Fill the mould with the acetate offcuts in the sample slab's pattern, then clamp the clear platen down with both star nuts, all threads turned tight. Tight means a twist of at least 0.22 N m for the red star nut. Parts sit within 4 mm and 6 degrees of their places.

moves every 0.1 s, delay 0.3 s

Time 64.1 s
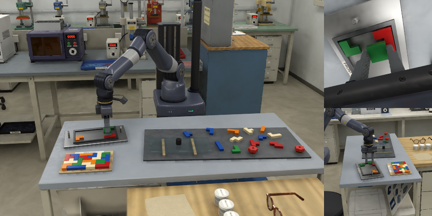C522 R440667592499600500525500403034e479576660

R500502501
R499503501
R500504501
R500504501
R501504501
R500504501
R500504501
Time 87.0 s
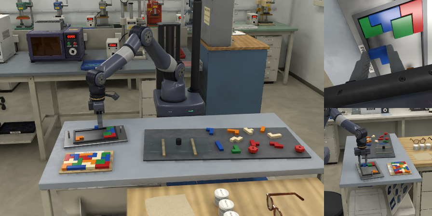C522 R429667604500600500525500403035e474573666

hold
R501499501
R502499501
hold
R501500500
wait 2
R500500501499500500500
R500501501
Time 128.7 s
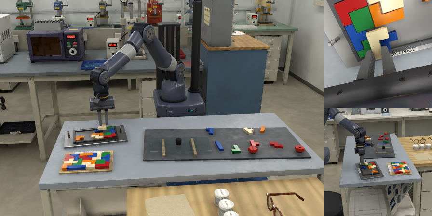C522 R433667606500600500403500475016e476570667

hold
hold
R502499501
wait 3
R501501500
R500502501
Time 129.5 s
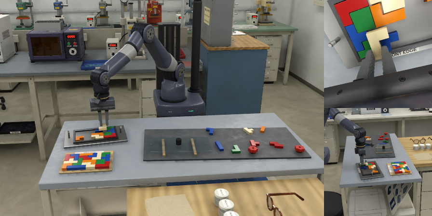C522 R433668606500600500403500475016e477570668

R500503501500500501500
R500504501
R501504500
R500504500
R500504501
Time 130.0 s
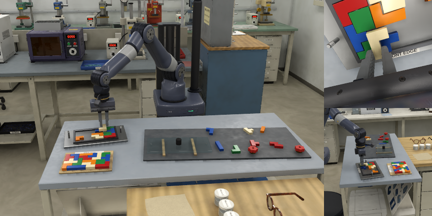C522 R433669606499600500403499475016e477571667

R500504501
hold
R501500500
hold
hold
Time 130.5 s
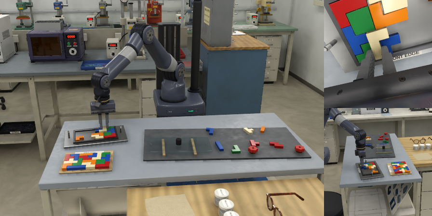C522 R433672606500600500403499475016e476572666

R500499501
hold
hold
R500499501
hold
hold
R500499501500500500510
R500499501500500500505
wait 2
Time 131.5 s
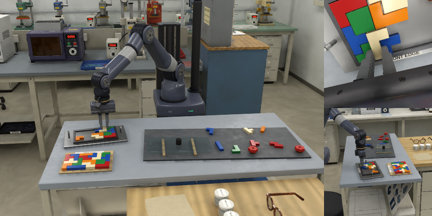C522 R433672606499600500403499475017e476571667

R500498500
R500495500
R502490500
R505485501
R514484501500501500503
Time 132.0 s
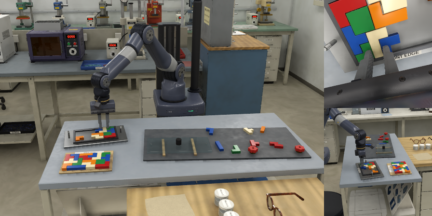C522 R433671606499600500403499475021e476571667

R527485501500503500500
R543489500500504500500
R556494500500505500500
R563497500500506500500
R566498500500506500500
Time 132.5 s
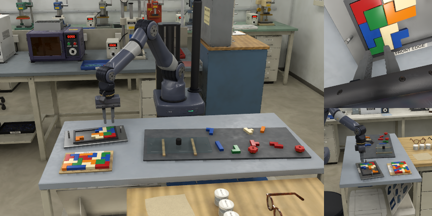C522 R445664606499600500402499479024e484564670

R567499500500506499500
R567500500500507499500
R568500500500507499500
R567499500500506500500
R568499500500506500500
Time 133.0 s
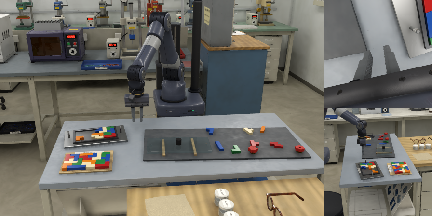C522 R481663607499600500400499491024e501556674

R567499500500507499500
R567500500500507499500
R567500500500506499500
R566499499500506499500
R567499499500506499500
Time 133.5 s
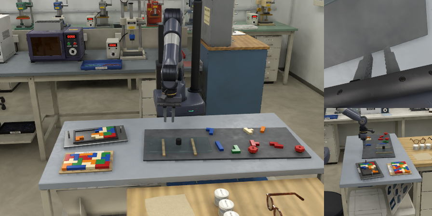C522 R518663608499600500400499504024e517554675

R567500499500507499500
R566500500500507499500
R567499500500506500500
R566499499500506500500
R566500499500507499500
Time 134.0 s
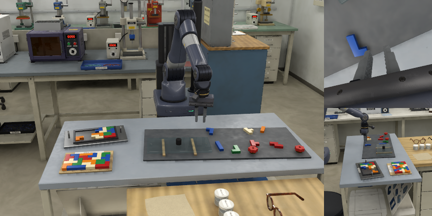C522 R555663608499600500401499516024e532556674

R566500500500506499500
R566500500500506499500
R567501499500507499500
R563502499500506499500
R558504500499505499500
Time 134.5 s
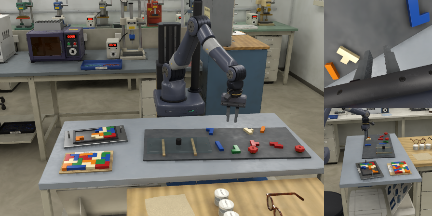C522 R591663609499600500404499527024e549565670

R547506500499505499500
R532507500
R517506500500502499500
R507505500
hold
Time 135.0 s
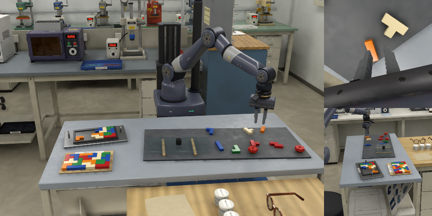C522 R620666609500600500407500536024e565578667

hold
R498499501
hold
hold
hold
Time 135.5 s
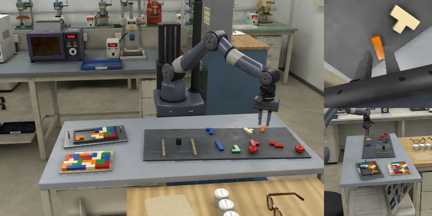C522 R622667609500600500407500537024e566579666

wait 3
R498503500
R498506500
R499509500500499500500
R499509501
R499508501
R499505501
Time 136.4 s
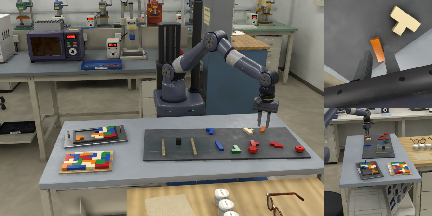C522 R621670609500600500407500537024e567580666

R499503501
R499501501
hold
R499499500500500500488
hold
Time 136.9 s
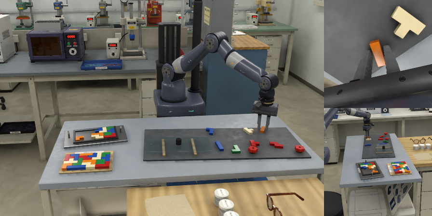C522 R621673609500600500407500537024e567581665

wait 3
R499499501500500500495
hold
hold
R499495501
R499489501
R500483501
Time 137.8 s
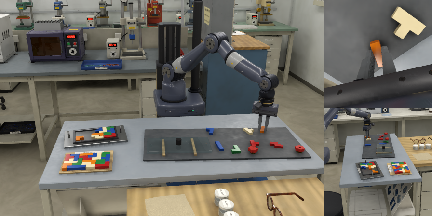C522 R621673609500600500407500537016e567581665

R499478500
R496476501500501500500
R491477501
R479482501500503500500
R465488500500505500500
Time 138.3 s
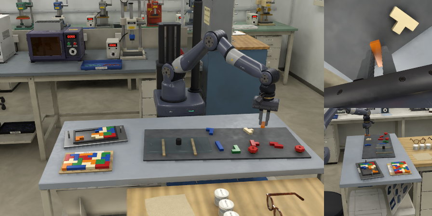C522 R621665609500600500407500537016e565578667

R451493500500506500500
R440497501500508500500
R434499501500509500500
R432499500500509501500
R432499500500509501500
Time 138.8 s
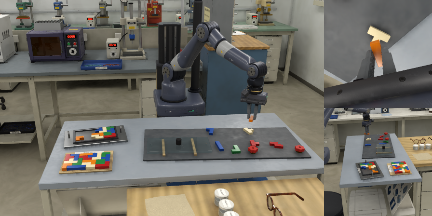C522 R600659608500600500411500546016e553566670

R432499501500509501500
R432498501500509500500
R432499500500509500500
R432499500500509501500
R433499501500508501500
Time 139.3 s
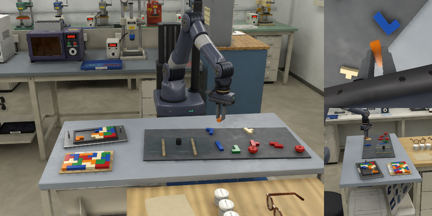C522 R563659607500600500420500561016e535557674

R433499501500508500500
R433499500500509500500
R433499500500509501500
R432500500500509501500
R433500500500509501500
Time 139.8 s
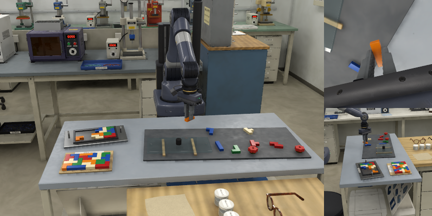C522 R526659607501600500432501573016e519553676

R433499500500509501500
R433499500500509501500
R433499499500509500500
R432500499500509500500
R432500500500509501500
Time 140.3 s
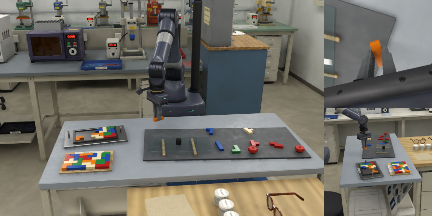C522 R489659606500600500445500584016e505555675

R433499500500509501500
R433500500500509501500
R433503500500509501500
R434506500499509501500
R439509500499508500500
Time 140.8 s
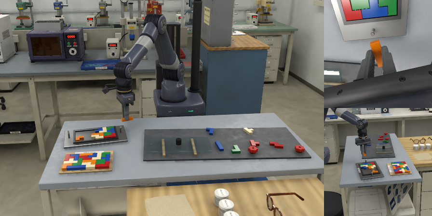C522 R452659604500600500460500592016e488562671

R446511500500507500500
R461512500500505501500
R475512500500503501500
R488508500500502501500
R497506501
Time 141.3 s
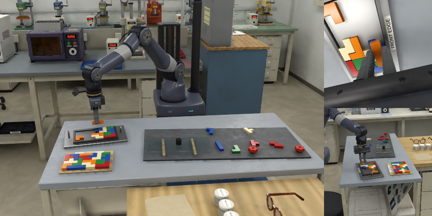C522 R422664604500600500473500596016e471576666

R501502501
hold
hold
hold
hold
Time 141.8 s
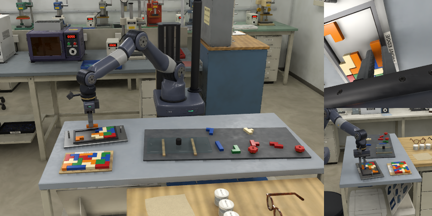C522 R418667604500600500475500597016e469579665

R502499500
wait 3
R501500501
R501501501
R501503500
R501504500
R501504501
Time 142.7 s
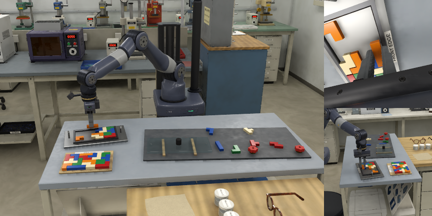C522 R419667603500600500475500597016e469579665

R500504501
R500504501
R500504501
R501504501499500500500
R501504501
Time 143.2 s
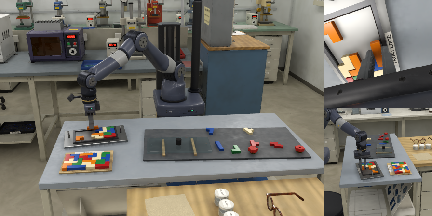C522 R419670603500600500475500597016e468580664

R501503501
hold
hold
R500499500
hold
